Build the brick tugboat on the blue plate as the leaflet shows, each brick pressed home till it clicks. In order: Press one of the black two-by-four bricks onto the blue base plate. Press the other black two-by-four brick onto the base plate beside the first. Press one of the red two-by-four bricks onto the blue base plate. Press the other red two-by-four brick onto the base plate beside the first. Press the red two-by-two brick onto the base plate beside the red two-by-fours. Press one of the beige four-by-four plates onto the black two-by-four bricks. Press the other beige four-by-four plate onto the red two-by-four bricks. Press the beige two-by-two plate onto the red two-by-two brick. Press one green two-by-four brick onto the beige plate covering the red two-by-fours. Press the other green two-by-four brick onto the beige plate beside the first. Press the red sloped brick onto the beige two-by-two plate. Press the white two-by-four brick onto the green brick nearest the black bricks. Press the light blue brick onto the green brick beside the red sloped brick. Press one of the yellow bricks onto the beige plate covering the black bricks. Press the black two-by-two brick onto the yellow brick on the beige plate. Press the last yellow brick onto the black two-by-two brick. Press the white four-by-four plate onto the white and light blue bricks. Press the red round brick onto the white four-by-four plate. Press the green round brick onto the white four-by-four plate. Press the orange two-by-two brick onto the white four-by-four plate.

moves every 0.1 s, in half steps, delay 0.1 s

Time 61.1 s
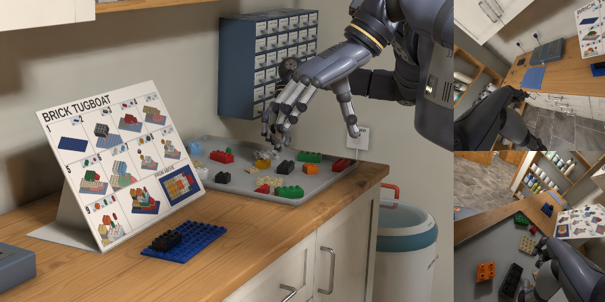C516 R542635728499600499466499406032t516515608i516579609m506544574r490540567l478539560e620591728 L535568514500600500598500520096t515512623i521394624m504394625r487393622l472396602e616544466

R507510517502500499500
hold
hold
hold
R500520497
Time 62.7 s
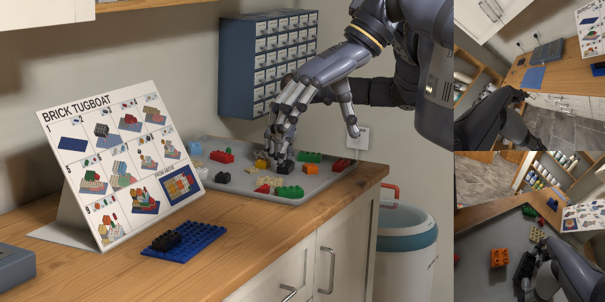C516 R542645730500600500466500406031t516515608i516579608m506544574r490540566l478539560e619593726 L535568514500600500598500520096t515512623i521394624m504394625r487393622l472396602e616544466

Rt500509499i501491498m500500497r500500497l501500497
Rt501512498i502487497
R500502500t501512498m500500497r500500497
Ri502489497m500500497r500500497l500500497
Rm500500497r500500497
Rm500500497r500500497
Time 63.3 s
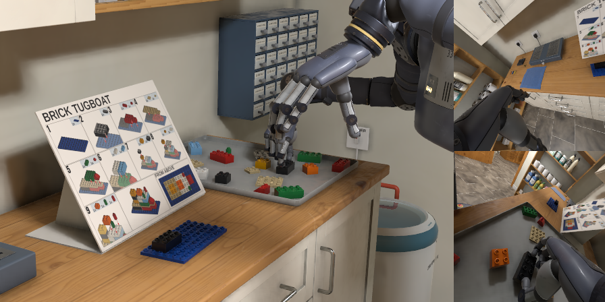C516 R542645730500600500466500406030t516516608i516578608m506544570r490540562l479539556e619593726 L535568514500600500598500520096t515512623i521394624m504394625r487393622l472396602e616544466

Rm500500497r500500497l501501498
hold
Rm500500497r500501497l500501498
R500496500
R499470496m500500497l500501498
R494442485
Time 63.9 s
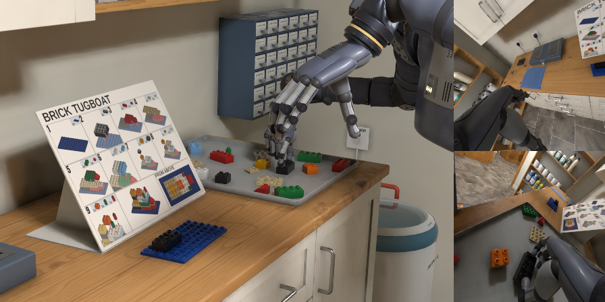C516 R543645730500600500466501406030t516516608i516578608m506544565r491541558l479540553e620593726 L535568514500600500598500520096t515512623i521394624m504394625r487393622l472396602e616544466

R479444453m500501498r499501499l500501499
R466462421
R458482405500502500500
R454494400r500501499e475504503
R454500400498502501500
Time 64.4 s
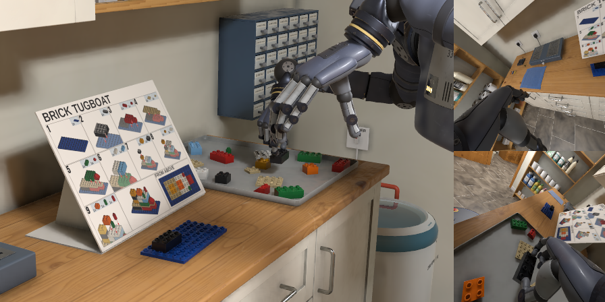C516 R536634715500600501465501406030t516516608i516578608m506545563r490542557l478542551e617593727 L535568514500600500598500520096t515512623i521394624m504394625r487393622l472396602e616544466

R456500399
R456500399
R456500399498502501500
R456500399
R454500400
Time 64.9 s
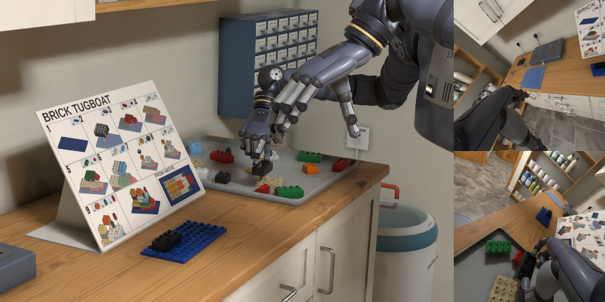C516 R523634685501600501464501407030t516516608i516578608m506545563r490542556l478542551e602594727 L535568514500600500598500520096t515512623i521394624m504394625r487393622l472396602e616544466

R454498400498502501500
R454498400
R455500397
R455500397498502501500e427544441
R455500397e430546432
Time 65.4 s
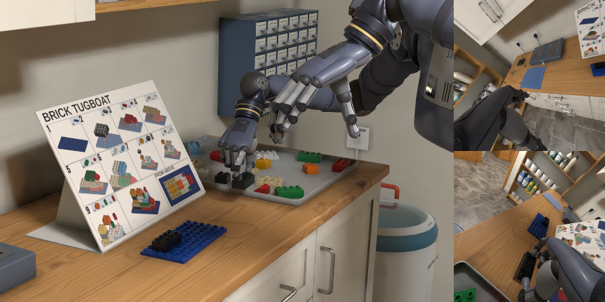C516 R512634661501600500463501407030t516516608i516577608m506545563r490542556l478542551e586598722 L535568514500600500598500520096t515512623i521394624m504394625r487393622l472396602e616544466

R455500397e431538429
R456500399501502502500e433532425
R457498401
R457498401498502501500
R456498399
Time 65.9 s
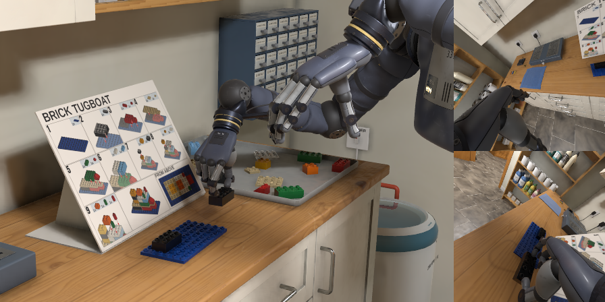C516 R500634633501600501462501408030t516516608i516577608m506545563r490542556l478542551e566608702 L535568514500600500598500520096t515512623i521394624m504394625r487393622l472396602e616544466

R456500399
R457500401
R457500401500502503500
R461502406
R469510424500502500500
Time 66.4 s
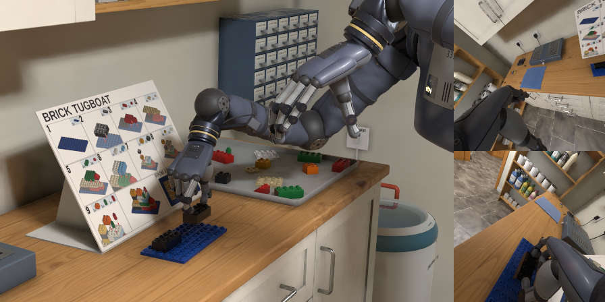C516 R486634603500600500461500408030t516516608i516577608m506545563r490542556l478542551e549608674 L535568514500600500598500520096t515512623i521394624m504394625r487393622l472396602e616544466

R478516447
R489512474
hold
hold
hold
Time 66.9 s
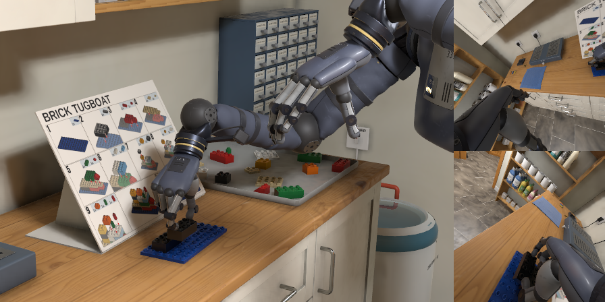C516 R482636593501600501460501408030t516516608i516577608m506545563r490542556l478542551e546607667 L535568514500600500598500520096t515512623i521394624m504394625r487393622l472396602e616544466

R498508501
R498516501
R500526503
R498532504
R500528503
